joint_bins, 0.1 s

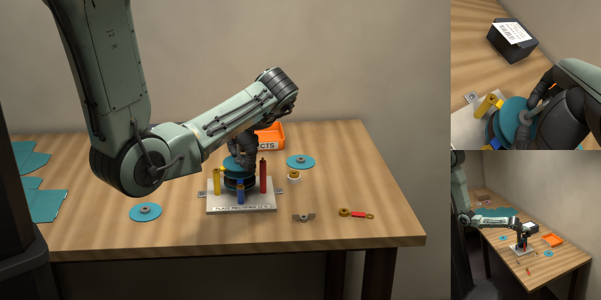R joints -12 -2 99 38 -82 -68, 442 215 934, 1 6 -100, 16 98 6, 17, tips 22 31 128, 23 82 130, 8 52 89, -14 49 80. Torso joints 840. Base. Camera -135 -673 1528, 46 76 -47, 84 -54 -5

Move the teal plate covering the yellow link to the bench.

128 128 128 128 128 128 26 128 130 128 128 126 128 128 128 128 128 128 128 128 128 128 128
